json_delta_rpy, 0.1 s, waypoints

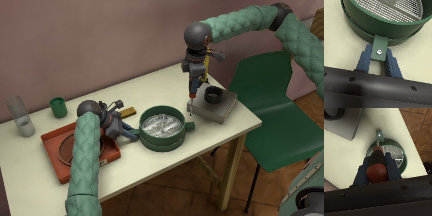R 611 -105 233, 1 0 -100, -70 72 -1, 29. L 774 69 27, -50 -51 -71, -71 70 0, 26. Camera 190 665 940, 43 -59 -68, -81 -58 -1

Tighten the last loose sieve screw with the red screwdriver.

{"right": {"position": {"x": -1.3, "y": -2.0, "z": -21.9}, "rotation": {"roll": 0.0, "pitch": 0.1, "yaw": 8.9}, "grip": 0.00}, "left": {"position": {"x": 1.7, "y": -0.2, "z": 0.2}, "rotation": {"roll": 0.4, "pitch": 0.0, "yaw": 1.3}, "grip": 0.00}}
